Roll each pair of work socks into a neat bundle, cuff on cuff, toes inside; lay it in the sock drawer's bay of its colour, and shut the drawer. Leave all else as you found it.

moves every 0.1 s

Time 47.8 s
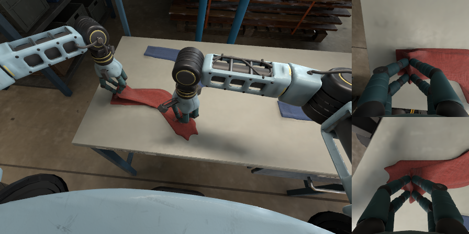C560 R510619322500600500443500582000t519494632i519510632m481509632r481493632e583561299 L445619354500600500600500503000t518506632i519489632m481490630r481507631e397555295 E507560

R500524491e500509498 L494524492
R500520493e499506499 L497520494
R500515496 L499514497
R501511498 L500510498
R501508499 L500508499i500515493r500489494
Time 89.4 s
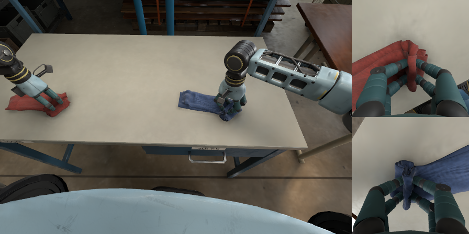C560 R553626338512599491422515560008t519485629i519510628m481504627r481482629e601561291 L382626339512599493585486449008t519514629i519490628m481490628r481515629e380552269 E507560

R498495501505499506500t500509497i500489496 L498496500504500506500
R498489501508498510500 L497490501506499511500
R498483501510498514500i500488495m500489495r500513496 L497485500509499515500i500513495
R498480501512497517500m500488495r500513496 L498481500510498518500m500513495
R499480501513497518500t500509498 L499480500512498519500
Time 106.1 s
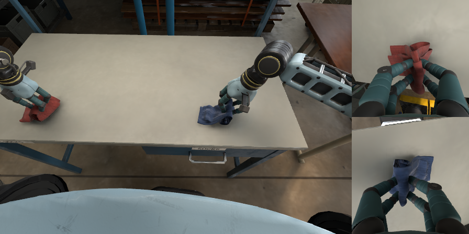C560 R546615331473596505406473519009t518475630i519500630m481497629r481474630e616563277 L375615332473596503595528489008t518524630i519500628m481501630r481527630e378547256 E507560

R503498494504499519500r500520494 L503497497502499519500i500515491r500477493
R504499494504499519500 L504498497502499519500t500487496r500477493
R505500494504499519500 L505500496502499519500i500516491r500477493
R511509493504499520500i500479487m500481488r500520494 L511508495502499520500r500477493
R517518492504500520500 L517517494503499520500i500516490
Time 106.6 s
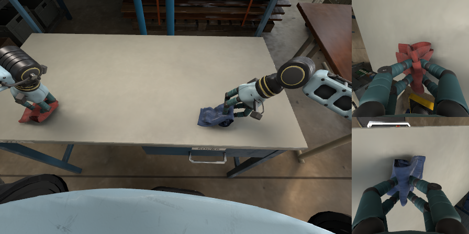C560 R548616329447585510417447516009t518475630i519501630m481498630r481475630e623565265 L377616331447584505584554491007t518523630i519499629m481501631r481526630e378549259 E507560

R523524491504500519500 L523524495503500519500i500517490
R524525492503500516500m500482488 L524525495503500516500i500516490m500520487
R518518494502500509500t500508499i500492494m500494495r500513497 L518518496501500509500t500494498i500505496m500508493r500485496
R510509497501500502500t500497500i500516500m500519501r500499500 L510509497500499502500t500505501i500483502m500483501r500499500
R504502498500500496500t500490501i500531501m500534501r500490501 L504503498499500496500t500513501i500467502m500470500r500510500
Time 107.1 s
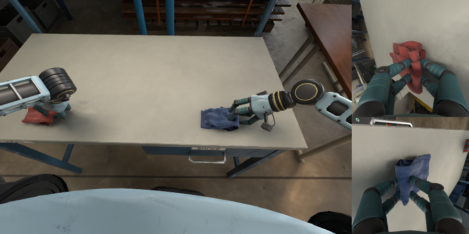C560 R555623327435575513427433514017t518474630i519507631m481506631r481476630e626566255 L384623330433574507574567493015t518524630i519492630m481492631r481524630e380555267 E507560

R501499499499500493500t500488501i500535500m500535500r500487501 L501500499499500493500t500515501i500466501m500466499r500513500
R500494499498500490500i500532498m500533498r500487501 L500494500499500490500i500469499m500468497r500514500
R500489499497500488500i500517499m500517499r500489501 L501489499498500487500i500485499m500480498r500507501
R500485498496500485500i500504499m500505499r500491500e498490514 L501485499498500484500t500505501i500496500m500494500
R501481499496500483500i500497500m500498500r500498500e496490518 L501481499498500483500t500501501i500503501m500502501
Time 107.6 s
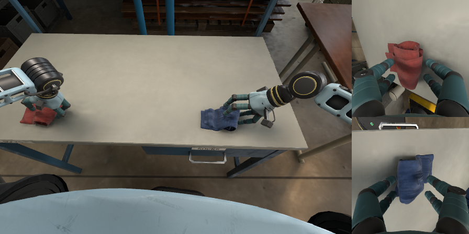C560 R556619327448585510417447516060t518463631i519539631m481539630r481461631e626564257 L385620330447585505584553492061t518538631i519461631m481459630r481537631e379552263 E507560

R501480499497500482500t500501500m500497501r500502500 L501480499498500482500t500499500m500505501r500499500
R500481499496499481500 L500481499498500481500
R498484500496499481500i500499501 L498484499498500480500
R495487501496499480500m500499500 L495487499498500480500
R492490502496500480500 L492489500498500480500e498497490
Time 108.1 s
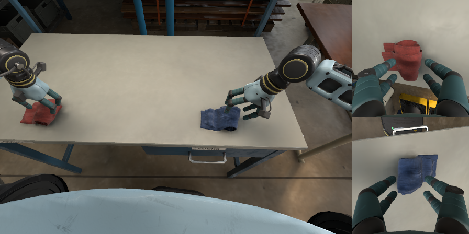C560 R556613327473596505405473517056t518464631i519537631m481536631r481463631e623561266 L385613330473596503596527490056t518536631i519464631m481464631r481536631e378547256 E507560

R490491502496500480500 L490490501498500480500e498499492
R488492502496499479500 L489491501498500479500e498501495
R488492502497499480500 L489492501498500480500
R491495500498499486500 L492495500499500486500
hold
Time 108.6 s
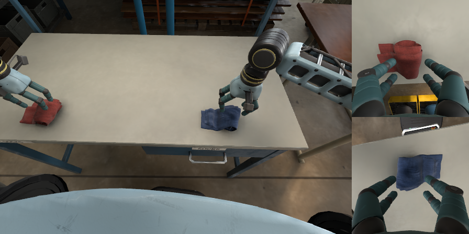C560 R552610328500600500401500517056t518464631i519537631m481536631r481463631e614560280 L381610330500600500599500490056t518536631i519464631m481464631r481536631e378546254 E507560

R500499499500500498500
L501498498500500500500
hold
hold
R500500499
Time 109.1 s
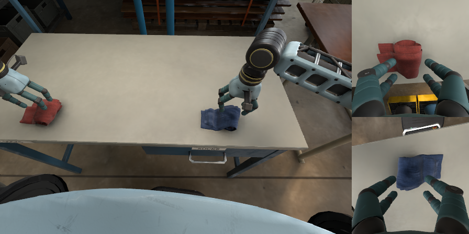C560 R552610328500600500402500517056t518464631i519537631m481536631r481463631e612559281 L381610330500600500599500490056t518536631i519464631m481464631r481536631e378546253 E507560

hold
R501500498
hold
hold
R501500498 L501499499
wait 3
B497500499
B487501494
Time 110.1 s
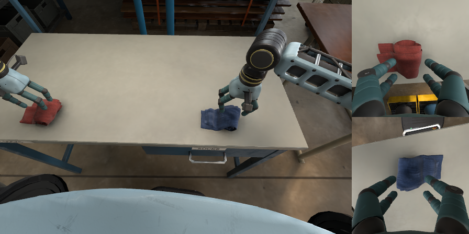C560 R552610327500600500401500517056t518464631i519537631m481536631r481463631e613559281 L381610330500600500599500490056t518536631i519464631m481464631r481536631e378546253 E507560

L501498498 B472501488
B458502483
B447503479
B439504476
B436503474
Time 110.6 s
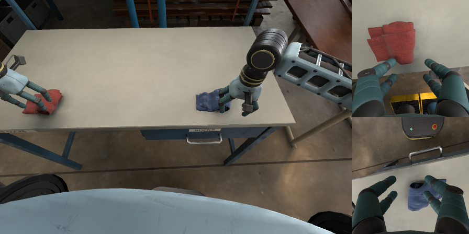C560 R552609327500600500401500517056t518464631i519537631m481536631r481463631e613559281 L381609329500600500600500490056t518536631i519464631m481464631r481536631e377546253 E507560

B437503475
B443503477
B451503480
B463502484
B477501490
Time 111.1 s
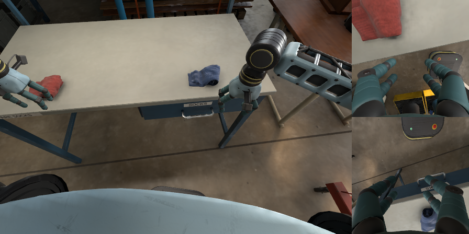C560 R552610328500600500401500517056t518464631i519537631m481536631r481463631e613560283 L381610331500600500599500490056t518536631i519464631m481464631r481536631e378546255 E507560

hold
hold
hold
hold
hold
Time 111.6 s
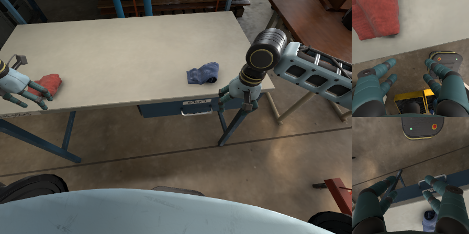C560 R552610327500600500401500517056t518464631i519537631m481536631r481463631e613559280 L381610330500600500599500490056t518536631i519464631m481464631r481536631e378546253 E507560

hold
hold
hold
R493502501501507503500t500502500i500498500m500498500r500502500 L494501520501498501500t500502500i500498500m500498500r500502500
R486503500502515505500t500512500i500488500m500488500r500512500 L486503539502495502500t500512500i500488500m500488500r500512500
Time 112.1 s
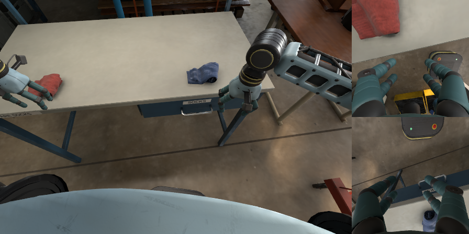C560 R551610327500600500402500519055t518464631i519536631m481536631r481464631e613560281 L381610331500600500600500490056t518536631i519464631m481464631r481536631e378547255 E507560

R480505501502521507500 L480504555502493503500
R479506502502522508500t500503499i500496499m500496499r500504499 L479505561502492504500
R480508503503522508500t500510498i500483496m500483496r500517496 L479505562502492505500
R481508502504522508500t500503500i500494499m500495499r500505499 L480504558503493505500
R481509502504521507500t500511498i500484496m500485496r500516496 L487502539502495504500
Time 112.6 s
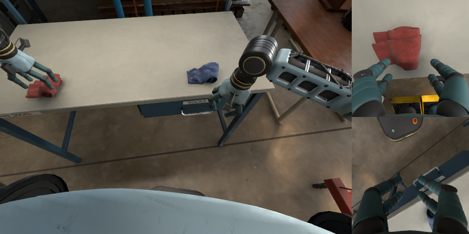C560 R542613328490599505413489548026t518478630i519520630m481520629r481479630e611563282 L371612356496600502600504501079t518548631i519452631m481452631r481548631e386553279 E507560

R482509502505521507500t500498501i500504501m500504502r500496502 L494500520
R482510503505521506500
R483511503505521506500 L500499500
R484512504505520505500r500496501
R485512504505520504500
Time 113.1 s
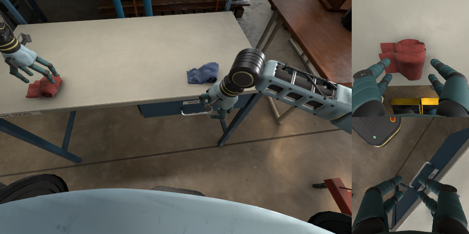C560 R534617330485598516433478571031t518476631i519523631m481523631r481476631e609568283 L369613361494600503600506504079t518548631i519452631m481452631r481548631e389554284 E507560

R486512505505519504500
R488513505505519504500
R490517506505519503500e491509504
R492520508505519503500
R494525510505519502500
